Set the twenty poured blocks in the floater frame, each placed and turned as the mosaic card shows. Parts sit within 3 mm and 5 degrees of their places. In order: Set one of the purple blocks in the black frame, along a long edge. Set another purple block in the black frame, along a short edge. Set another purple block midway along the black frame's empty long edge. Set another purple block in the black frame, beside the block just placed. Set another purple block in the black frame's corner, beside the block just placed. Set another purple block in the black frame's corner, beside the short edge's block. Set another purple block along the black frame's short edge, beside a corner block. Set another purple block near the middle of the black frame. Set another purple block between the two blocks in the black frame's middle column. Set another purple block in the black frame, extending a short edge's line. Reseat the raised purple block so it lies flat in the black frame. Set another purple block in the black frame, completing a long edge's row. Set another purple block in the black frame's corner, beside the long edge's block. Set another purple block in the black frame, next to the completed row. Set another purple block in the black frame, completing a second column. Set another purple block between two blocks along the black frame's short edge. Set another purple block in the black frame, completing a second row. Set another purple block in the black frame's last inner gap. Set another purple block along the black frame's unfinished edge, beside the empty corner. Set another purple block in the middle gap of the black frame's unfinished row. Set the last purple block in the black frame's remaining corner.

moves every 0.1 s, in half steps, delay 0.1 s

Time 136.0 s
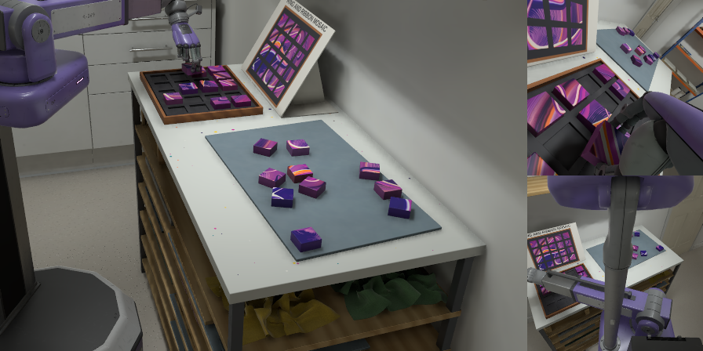C530 R446687746502600500545499411045t515516622i524575623m506575623r492528564l483531556e417634747

R447518561502518503500
R459520546502514503500
R476518527502510503500
R489514513
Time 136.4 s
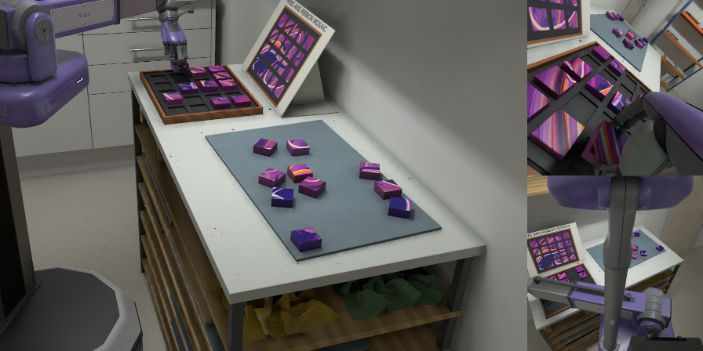C530 R437690757501600500536500407045t515516622i524575623m506575623r492528564l483531556e412637758

R497508504
hold
R499498498
hold
hold
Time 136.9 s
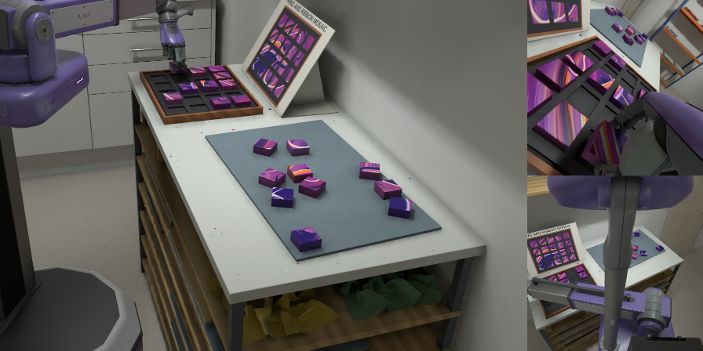C530 R436692757500600500535500406045t515516622i524575623m506575623r492528564l483531556e412638759

hold
hold
R503498498
hold
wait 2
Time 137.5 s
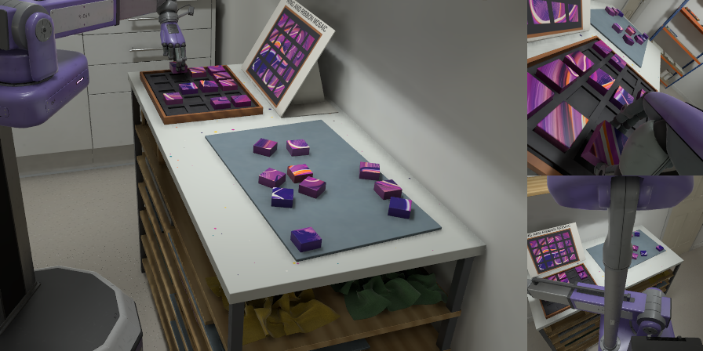C530 R437692757500600500535500406045t515516622i524575623m506575623r492528564l483531556e413638759

R499508498500502500500
R498518497
R500522496
R501520497
R502516499
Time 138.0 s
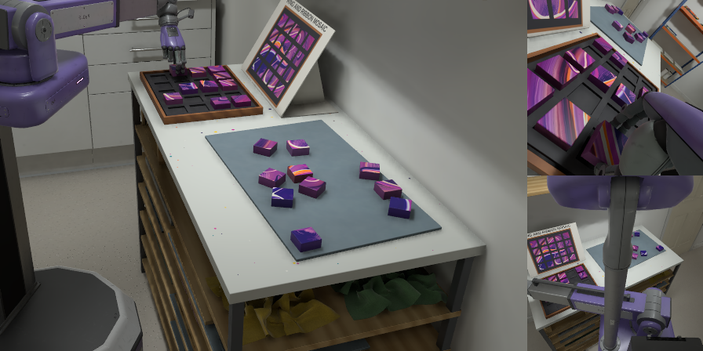C530 R436695757500600500534500406045t515516622i524575623m506575623r492528564l483531556e413642759

R499512498
R499506498
hold
hold
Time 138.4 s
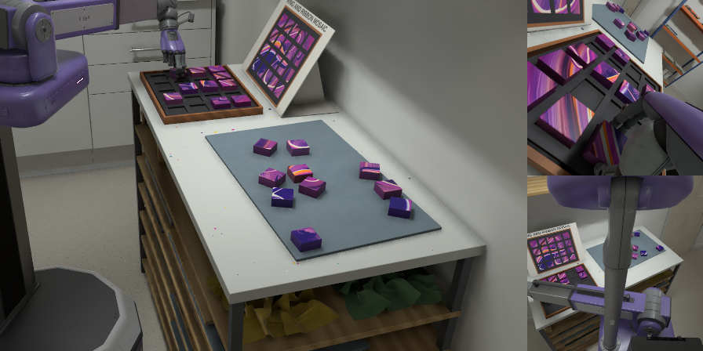C530 R436698757500600500534500406045t515515622i524575623m506575623r492528564l483531556e413643759

hold
R501500497t501512498i499493499m500494498
R501504497t499500500i500501500m500501500r500499500
Rt500499500r500500501
Ri500501500m500501500r500501500
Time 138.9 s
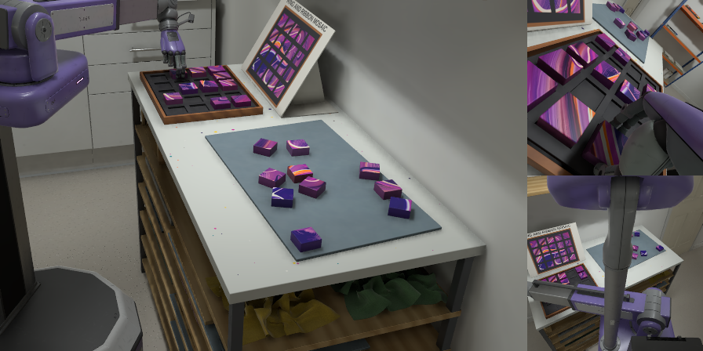C530 R436698757500600500534500406047t515514622i524576623m506576622r492527565l483531557e413644759

Rt500499500i500501500m500501500r500501500
R499498498i500501500m500501500r500500499
R499492498t500496499i500505500m500505500r500499500
R499484498t500494499i500508500m500507500r500500503l499501504
R501472497t500496500m500507500r499502509l499500506
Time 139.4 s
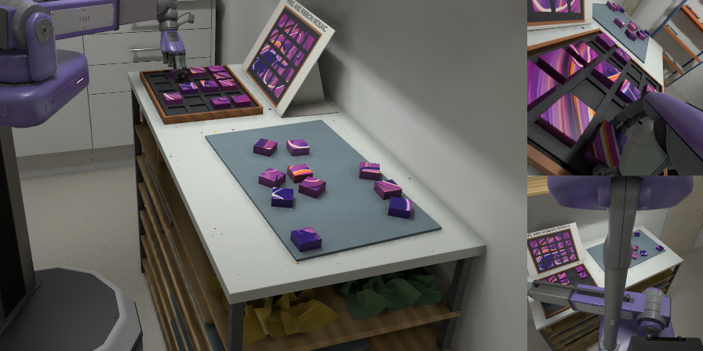C530 R436697757500600500534500406054t515511622i524579623m506580623r493528565l483531557e413643759

R501464497t499500500l500500510
R500462500t500502500r499502508l500501507
R500470500r500502505l500501506
R499482498r500501503l500500504
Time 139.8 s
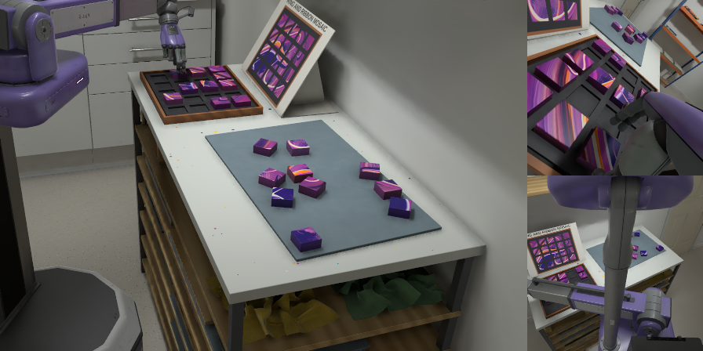C530 R436691757500600500534500406061t515510622i524585623m507585623r492530575l482532566e413637759

R501492497r500501502l500500504
Rl500500502
Rl500501502
hold
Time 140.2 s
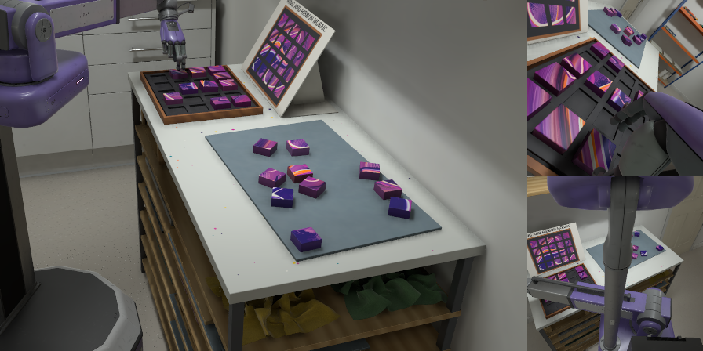C530 R436689757500600500534500406060t515510622i524585623m507585623r492531578l482532570e413636759

R509496491
R524492477499500503500
R548488455497500506500
R573490434495500507500
R590494420496500509500
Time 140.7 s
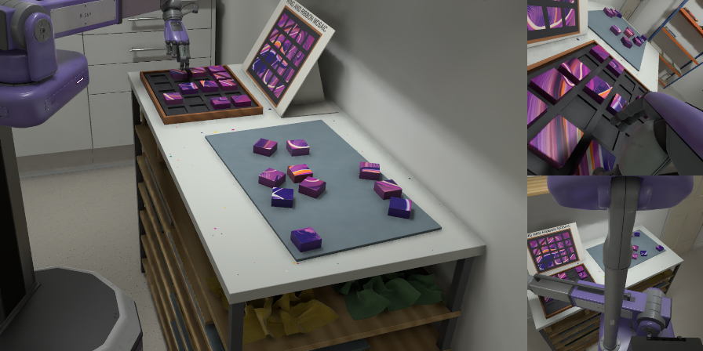C530 R443688751497600499534500406060t515510622i524585623m507585623r492531578l482533570e422635753

R590502420496500509500
R577508429495500507500
R560512444496500505500
R540514462497500504500
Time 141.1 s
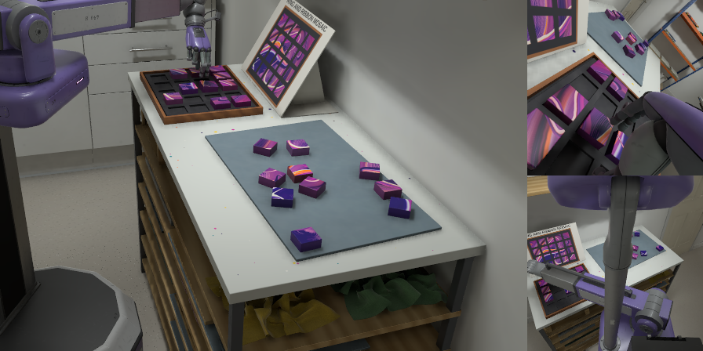C530 R460689737491599496534499406060t515510622i524585623m507585623r492531578l482533570e438636742

R524516477
R510512490
hold
hold
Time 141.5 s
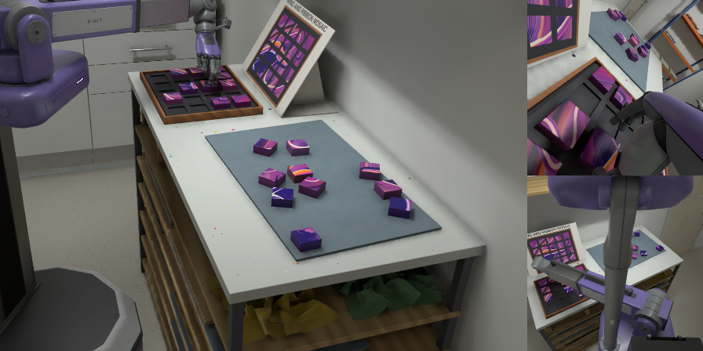C530 R465692733489599495534499406060t515510622i524585623m507585623r492531578l482533570e441639740

hold
hold
R496520497i500497500m500498500
R495538498499498503500t500504500i500494500m500495500
R495532498i500494500
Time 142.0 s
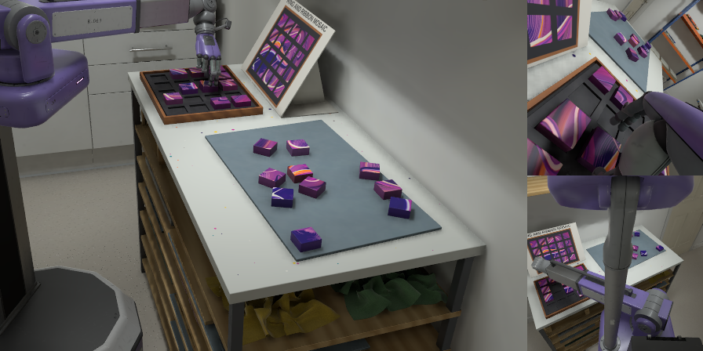C530 R464695732489599495534499406059t515510622i524584623m506584623r492531578l482533570e441642740

Ri500494500m500495500
Rt500503500i500494500m500495500
Rm500495500
Rt500499500i499500500m500496500
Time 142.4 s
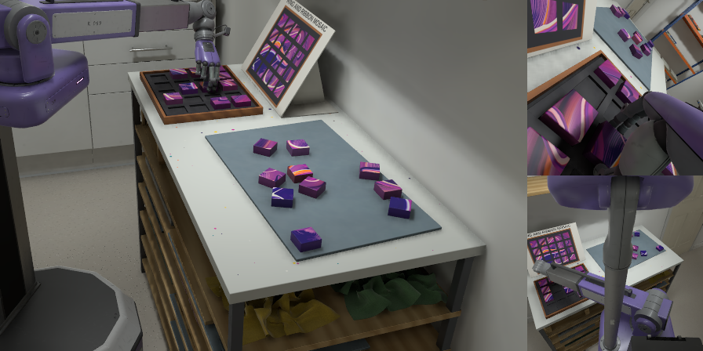C530 R464697732488599495535499406049t515514622i524577623m506578623r492531578l482533570e441643740

Rt500498500i500501500m500499500
Rt500508499i499496500m500497499r500500498l501500499
Rt501518497i499491499m500492498r500499496l501499496
Rt501525495i499487498m499489497
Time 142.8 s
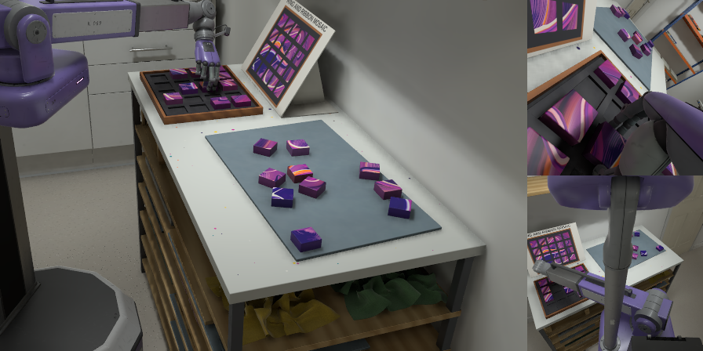C530 R464697732488599495535499406047t515514622i523576623m506576623r492531578l482532570e441643740

Rt501522495m499489497r500499496l502499496
Rt502523495i499487498m499487497r500499496l502500496
R499494498r500499496l502500496
R499486498m500488497r500499496l501499496
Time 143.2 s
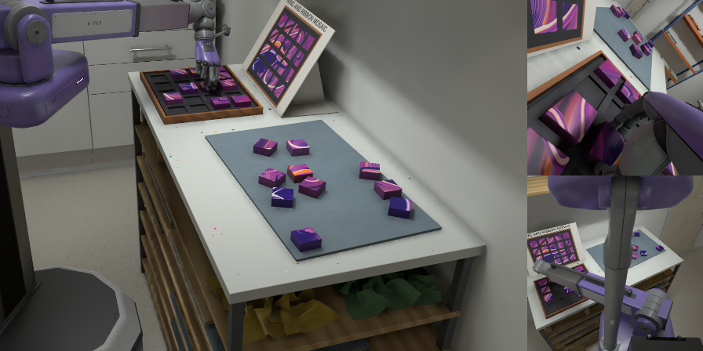C530 R464697732488599495535499406045t515515622i523575623m506575623r492530573l484531563e441643740

R499476498502500495500r500499496l500499496
R498472497505500488500
R496474497507502484500r500499496l500500497
R495480496507502484500t501524494r500499496
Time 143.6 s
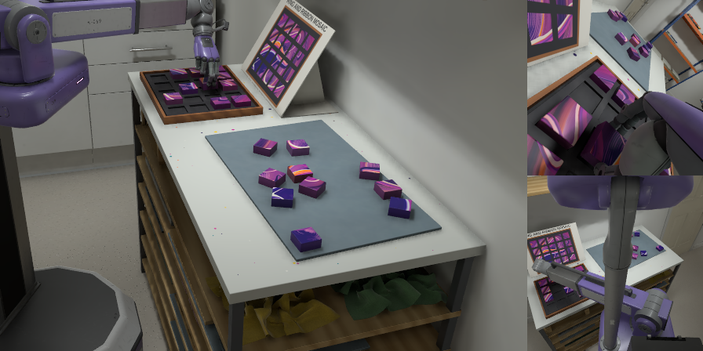C530 R464693732495600498535500406045t515515622i523575623m506575623r492529569l483531559e438639738

R496488497505500488500
R499494498503500494500r500500496l500500499
hold
hold
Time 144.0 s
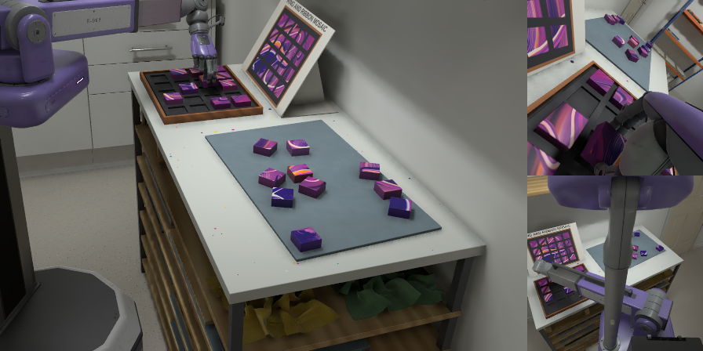C530 R464691732500600500534500406045t515515622i523575623m506575623r492528565l483531557e435638737

hold
R501496497496500509500
R503492498494498517500
R504494500493498520500
R502498499494500515500
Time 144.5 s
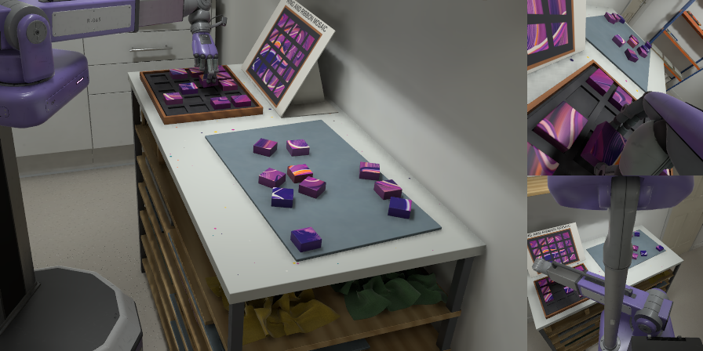C530 R464690732493600497535500406045t515515622i523575623m506575623r492528565l483531557e439637739

hold
R499498498499500503500
hold
hold
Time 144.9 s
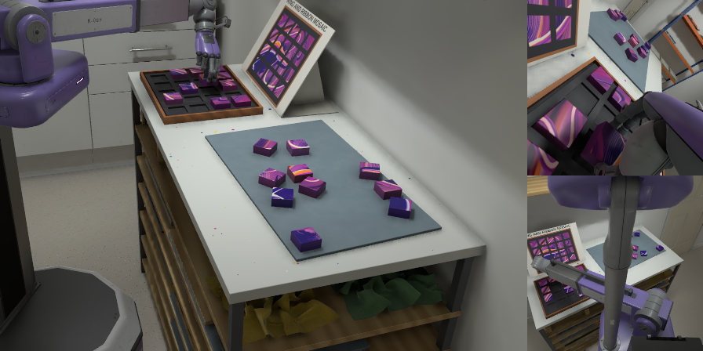C530 R464690732488599495535500406045t515515622i523575623m506575623r492528565l483531557e441637740

hold
R499510498
R499520498
R501524497
R501518497
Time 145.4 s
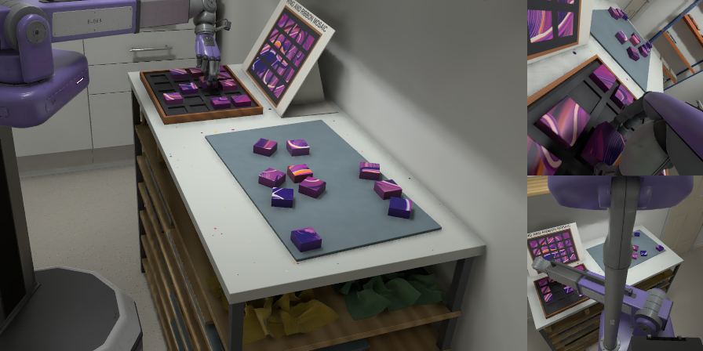C530 R464694732488599495535500406045t515515622i523575623m506575623r492528565l483531557e441640740

R499514498
R499512498
R499508498
hold
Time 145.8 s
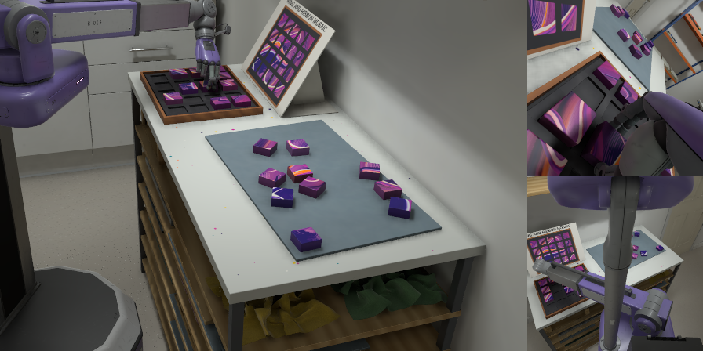C530 R464697732488599495535500406045t515515622i523575623m506575623r492528565l483531557e441643740

hold
hold
R499500498t501512498i500494500m500494499
R501504497t500499500i500499500m500499500r500500501
Ri500501500m500501500r500500501
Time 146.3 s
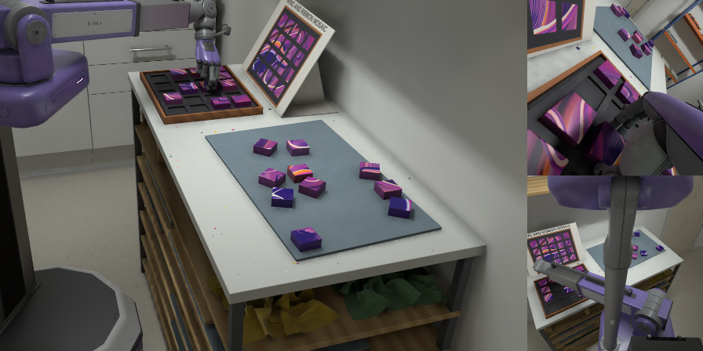C530 R464697732488599495535500406046t515515622i524576623m506576623r492528565l483531557e441643740

Rr500500499
Rt500500499i500501500m500501500r500500499
R499498498t500499500i500501500m500501500
R499494498t500495500i500505500m500505500r500500501
R499486498t500494500i500507500m500508500r500500503l500499505
R499472498t500496500i500507500r499503507l500501508
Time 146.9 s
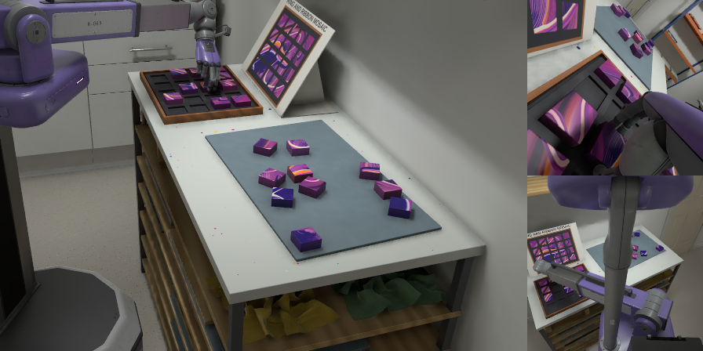C530 R464697732488599495535500406054t515511622i524579623m506579623r492528566l483531557e441642739

R500462496t499500500r499502507l500500506
R507464480500498500500t500502500r499501505l499502509
R519472460500496500500r500500505
R535478428501492497500r500501503
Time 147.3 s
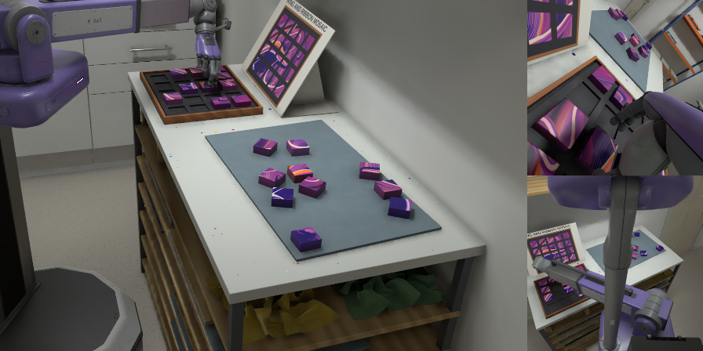C530 R465691730488599495536500407061t515509622i524585623m506585623r491530574l482531566e442637736

R548484400501488497500r500501502
R554488383501484497500r500501501l500501502
R561492375501482497500
R562496369500484496500
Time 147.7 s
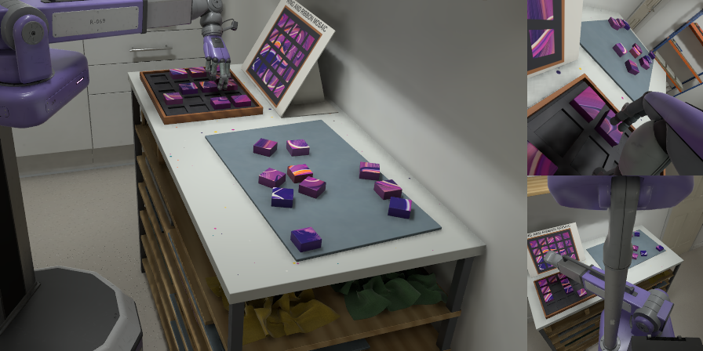C530 R475688710489599495544501410060t515510622i524585623m506585623r492531578l482532570e448634715

R561498370500484496500
R562500369502484495500
R562500369502482495500
R563498371502482495500
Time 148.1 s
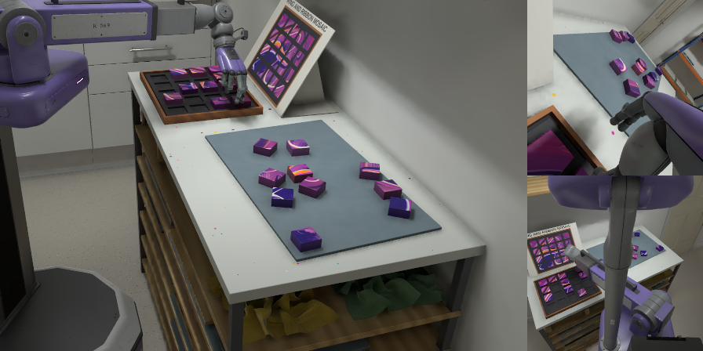C530 R488688684492600496554501416060t515510622i524585623m506585623r492531578l481532570e454634691

R562498369500484496500
R561498370500484496500
R562500372500484496500
R562498369502482495500
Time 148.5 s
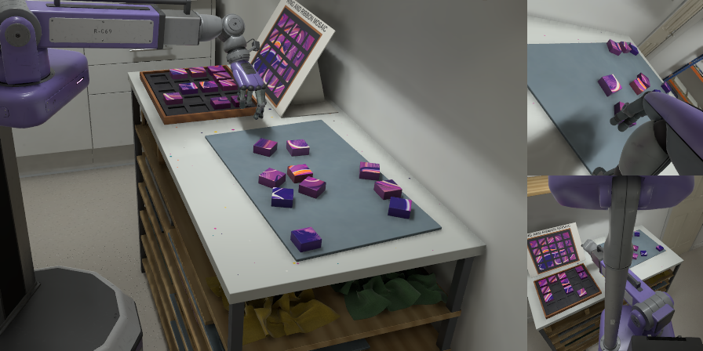C530 R501687659494600496564501423060t515510622i524585623m506585623r492531578l481532570e461634668

R562498369502484495500
R562498369502484495500
R562500369502484495500
R562500369503482496500
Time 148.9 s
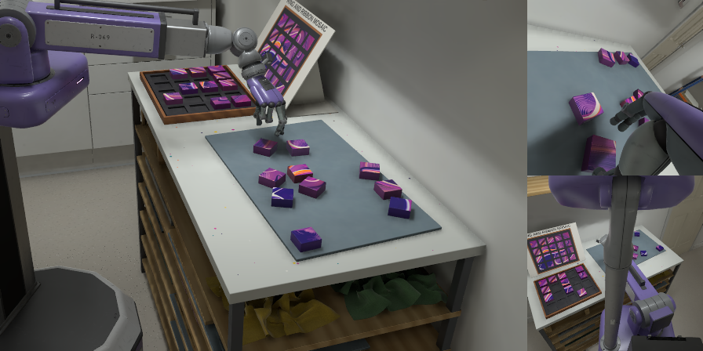C530 R514687633496600497572501431060t515510622i524585623m506585623r492531578l481532570e470634644

R562500369503484496500
R562500372500484496500
R559502376500484496500
R551508387503486496500
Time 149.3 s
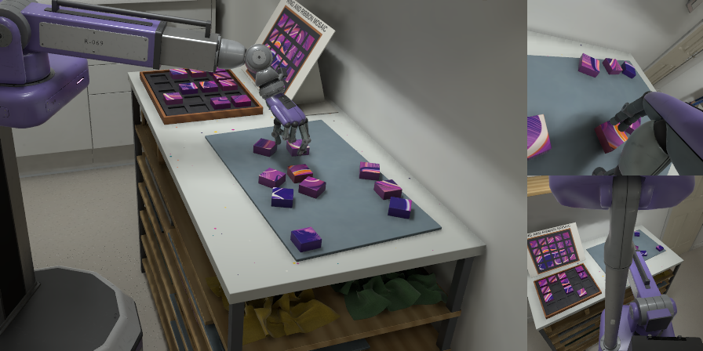C530 R527688608498600498580501440060t515510622i524585623m506585623r492531578l481532570e480635621

R547512399503488496500
R537516422501490497500
R527518442501492497500
R516518463
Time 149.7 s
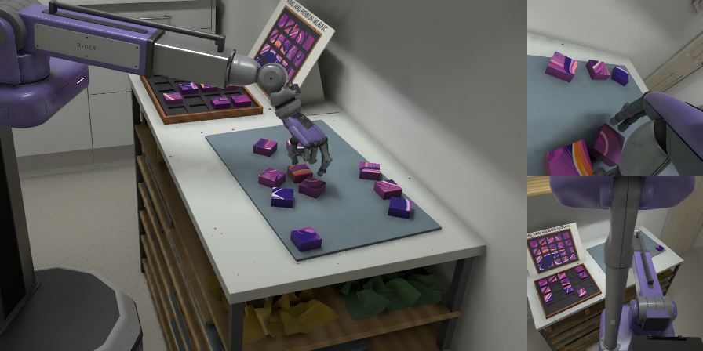C530 R536691589499600500585501447060t515510622i524585623m506585623r492531578l481532570e487638604

R509514479499498498500
R502508492
R499502498
hold
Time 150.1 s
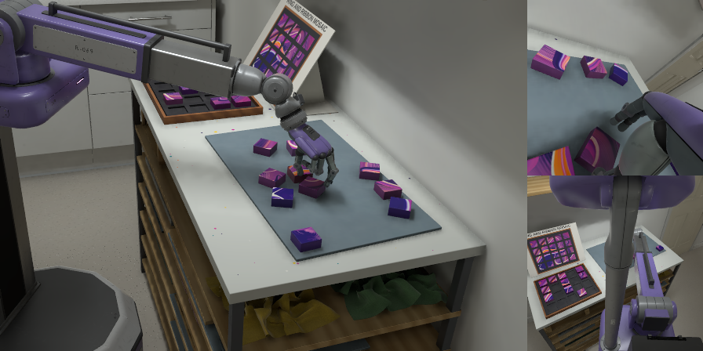C530 R538693585500600500585500448060t515510622i524585623m506585623r492531578l481532570e488640602

hold
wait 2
R496498500
hold
hold
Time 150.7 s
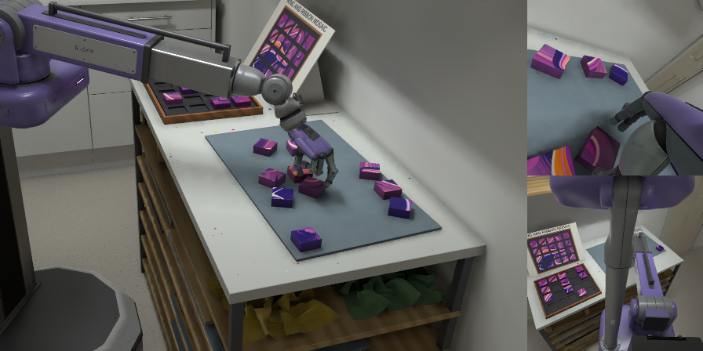C530 R538693586500600500585500448060t515510622i524585623m506585623r492531578l481532570e488640602

hold
R498520501t500504500i500496500m500496500
R498538501t500505500i500495500m500495500
R498532501i500495500m500495500
Rt500503500i500495500m500495500
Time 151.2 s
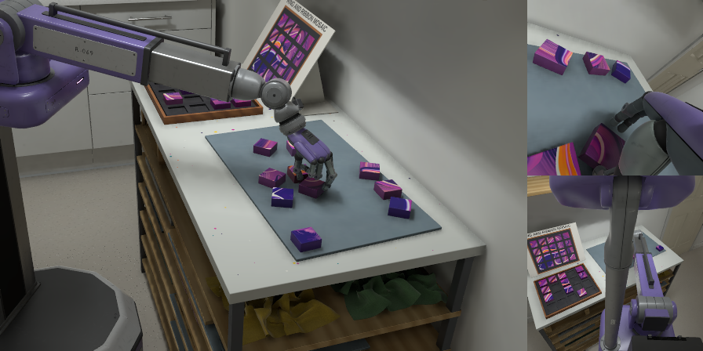C530 R538699586500600500585500448053t515513622i524581623m506581623r492531578l481532570e488645602

Ri500495500m500495500
Rt500502500i500495500m500495500
Rt500499500i500499500m500499500
Rt500509499i500497500m500496499r500499498l501500499
Rt501518497i499493500m500493498r500499496l502499496
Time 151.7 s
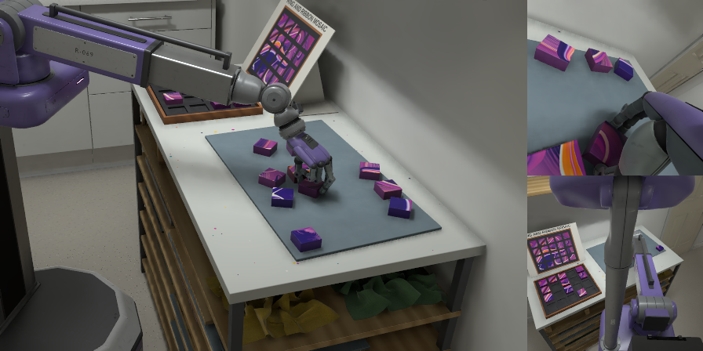C530 R538699586500600500585500448047t515515622i524577623m506577623r492531577l482532570e488645602

Rt502524495i499489499m500489497
Rt502522495r500499496l502499496
Rt502524494i499486498m499486497r500499496l502499496
Rr500499496
R499492498500502500500r500499496l501499496
